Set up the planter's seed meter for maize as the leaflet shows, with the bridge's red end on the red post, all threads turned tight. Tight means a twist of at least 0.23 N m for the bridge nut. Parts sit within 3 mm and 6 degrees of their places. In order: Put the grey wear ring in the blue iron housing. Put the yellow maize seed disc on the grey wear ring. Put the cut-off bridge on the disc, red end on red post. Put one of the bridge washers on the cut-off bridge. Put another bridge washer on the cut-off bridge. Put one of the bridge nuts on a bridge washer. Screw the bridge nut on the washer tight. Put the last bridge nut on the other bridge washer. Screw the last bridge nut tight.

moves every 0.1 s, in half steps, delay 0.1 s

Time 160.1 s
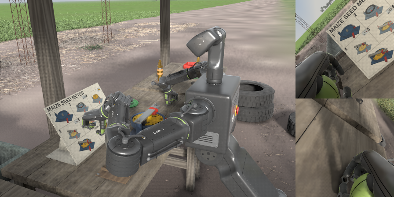C521 R530677697500600500559500580006t517531607i518560608m507543574r490540566l478539559e575599638 L437627496476597509583525450015t517474606i517431608m506457574r490460566l478461560e478596403

R501498498i501495498
R501490498t500505498i501493498m500500497r500500497l500500497e497490501
R501484498m500500497r500500497
R501478498m500500497l500501498
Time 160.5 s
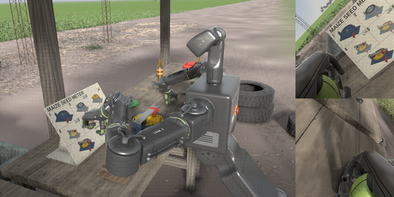C521 R530677697500600500559500580005t518532606i518560608m507543571r490540563l479539556e575599638 L436627496476597509583525450015t517474606i517431608m506457574r490460566l478461560e478596403

R503476499m500500497r500500497l501501498
R501466498
R501462498m500500497r500501497l500501498
R501474498
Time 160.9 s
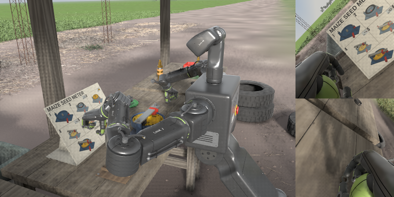C521 R530672697500600500559500581004t518532607i518560608m507544567r490540559l479540553e576597639 L437627496476597509583525450015t517474606i517431608m506457574r490460566l478461560e478595403

Rm500500497l500501498
Rm500501498r499501498l500501499
hold
R499494496502498501500
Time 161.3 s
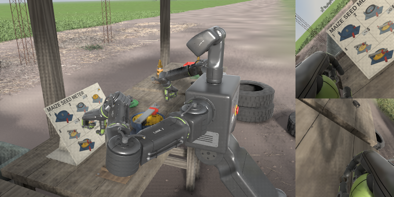C521 R530669697500600500559500580005t518532607i518560608m507544564r490542556l479542551e577596639 L436627496476597509583525450015t517474606i517431608m506457574r490460566l478461560e478595403

R490482480506488502500
R479468463512478502500
R471462454516472503500
R469462449515468505500
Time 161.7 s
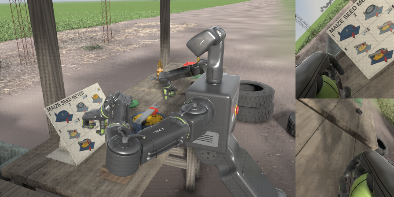C521 R527665692499600506550496587005t518532607i518560608m507545564r490542556l478542551e581595638 L437627496476597509583525450015t517474606i517431608m506457574r490460566l478461560e478595403

R467462447515468505500
R467462447516468503500
R468466445514466503500
R467468442512466502500
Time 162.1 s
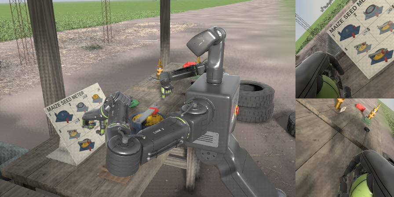C521 R519658682493598516528486595005t518532607i518560608m507545564r490542556l478542551e588594638 L436627496476597509583525450015t517474606i517431608m506457574r490460566l478461560e478595403

R465470440512466502500
R464470437510466501500e509492497
R465472435510466501500
R464474437510466501500
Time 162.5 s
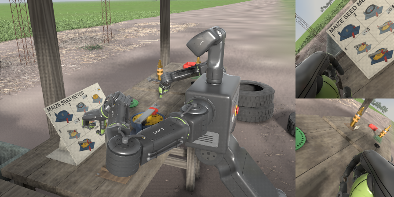C521 R511651669487597522503478598005t518532607i518560608m507545564r490542556l478542551e592594637 L437627496476597509583525450015t517474606i517431608m506457574r490460566l478461560e478596403

R465476435510466501500
R465478435510466501500
R465478435510466501500
R467478434510466501500
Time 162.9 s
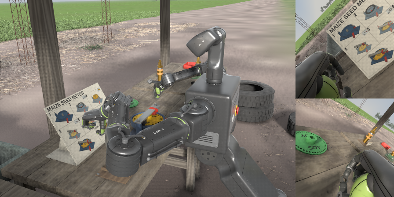C521 R503647655480595525478470593005t518532607i518560608m507545564r490542556l478542551e591593637 L436627496476597509583525450015t517474606i517431608m506457574r490460566l478461560e478596403

R470480433510464501500
R470482433510464501500e489490501
R472482433511466499500
R474482432509466499500
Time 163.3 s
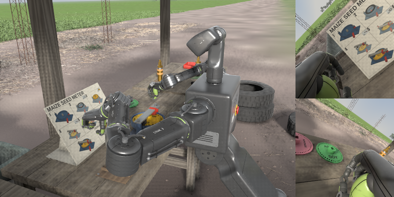C521 R496642641473592527455463581005t518532607i518560608m507545564r490542556l478542551e590593638 L437627496476597509583526450015t517474606i517431608m506457574r490460566l478461560e478595403

R476486433502466494500
R476486433498466489500
R478486434498466487500
R481488432496466486500e477478499
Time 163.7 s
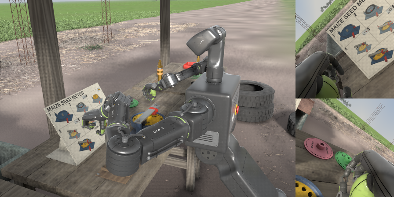C521 R490640626472594521434465567005t518532607i518560608m507545564r490542556l478542551e586591638 L437627496476597509583525450015t517474606i517431608m506457574r490460566l478461560e478595403

R483490431496466486500e477474499
R486490430496468486500
R484490427496468486500t499504498i501493496m500501499r500501500
R486494430496468486500
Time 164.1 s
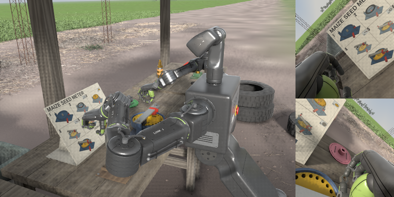C521 R486638611478597513417475549005t518532607i518560608m507545563r490542556l478542551e580586638 L436627496476597509583526450015t517474606i517431608m506457574r490460566l478461560e478596403

R485496432496466488500
R485498432496466488500e464478494
R487504432496468486500e456474492
R486510434496468486500e454480491
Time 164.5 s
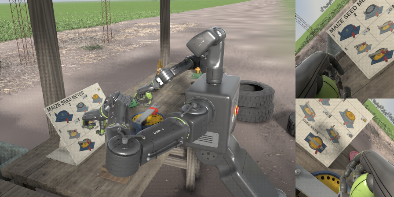C521 R483638596485599506405484527005t517532607i518560608m507545563r490543556l478542551e572582637 L436627496476597509583525450015t517474606i517431608m506457574r490460566l478461560e478596403

R487518439498468489500e456490492
R488524443497468491500e457494490
R492526449496472492500
R493524458498476493500
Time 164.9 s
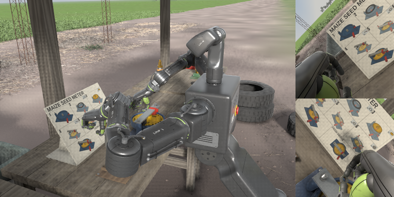C521 R480643582494600501400494504005t517532607i518560608m507545563r490543556l478542551e562578634 L436627496476597509583525450015t517474606i517431608m506457574r490460566l478461560e478596403

R496514475499486497500
R501504492498494499500
hold
hold
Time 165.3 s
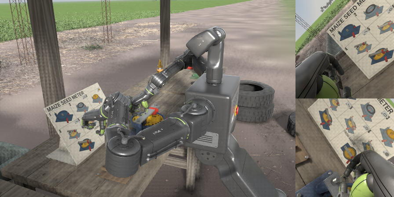C521 R479646578496600500400496494005t517532607i518560608m507545563r490543556l478542551e557579633 L436627495476597509583525450015t517474606i517431608m506457574r490460566l478461560e478596403

hold
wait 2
R501498503
hold
hold
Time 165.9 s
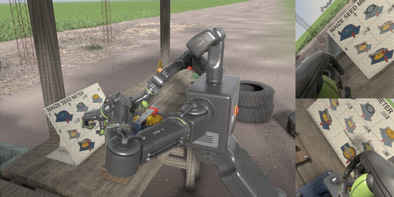C521 R479646578496600500400496495005t517532607i518560608m507545563r490543556l478542551e558579634 L436627496476597509583525450015t517474606i517431608m506457574r490460566l478461560e478596403

hold
R501504492
R499512485499500497500
R500512487
R501506496
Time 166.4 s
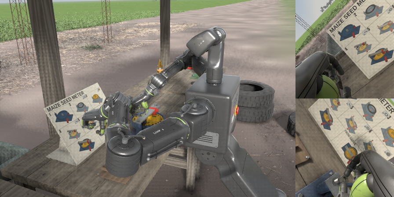C521 R479647577497600499400497495005t517532607i518560608m507545563r490543556l478542551e556579633 L436627496476597509583525450015t517474606i517431608m506457574r490460566l478461560e478596403

R502504501
R504506501
R504506501
R503504499
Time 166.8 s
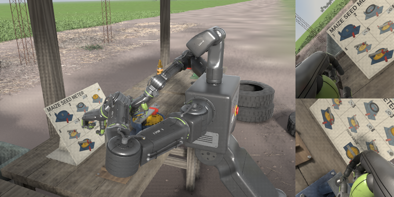C521 R479649576497600499400497495005t517532607i518560608m507545563r490543556l478542551e555580633 L436627496476597509583525450015t517474606i517431608m506457574r490460566l478461560e478596403

R502502501
R502500501
hold
hold
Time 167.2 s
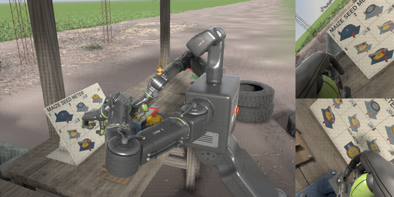C521 R479650576497600499400497495005t517532607i518560608m507545563r490543556l478542551e555581633 L436627496476597509583525450015t517474606i517431608m506457574r490460566l478461560e478596403

R502502501
R502506501
R502506501
R502506501
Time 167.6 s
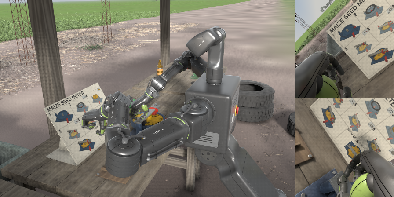C521 R479650576497600499400497495005t517532607i518560608m507545563r490543556l478542551e555581633 L436627495476597509583525450015t517474606i517431608m506457574r490460566l478461560e478596403

hold
R502502501
hold
hold
R504502501500536500500t499507496i502490494
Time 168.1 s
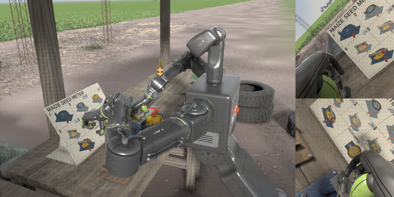C521 R479651576497600499400497495005t517532607i518559607m507545563r490543556l478542551e554582633 L436627495476597509583525450015t517474606i517431608m506457574r490460566l478461560e478596403

R504502501500576500500t499509496i502489494e442498478
R504502499500598500500
R504500499500606500500e398496445
R504500499498612499500
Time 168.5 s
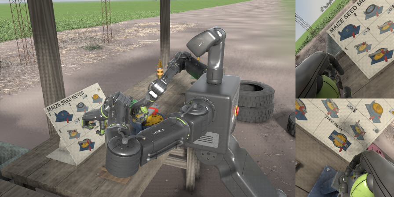C521 R480651576497600501412497548005t516532606i518559607m507545563r490543556l478542551e544582629 L436627495476597509583525450015t517474606i517431608m506457574r490460566l478461560e478596403

R505502497500614500500e402510429
R505502497500612500500e416486423
R503502497501610498500t501507497i502491495e431452416
R503502497501602498500t501502499i501497499e447440414
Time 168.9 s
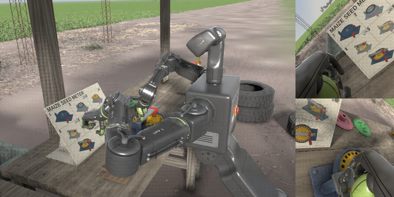C521 R480651576498600502476497597005t515532607i518560607m507545563r490543556l478542551e524581615 L436627496476597509583525450015t517474606i517431608m506457574r490460566l478461560e478595403

R503502497500588500500t500499500i500501500e464456433
R503500499500556500500t500496501i499503500
Rt500494501i499504499
Rt501494501i499506500m500499505r500499502l501498502
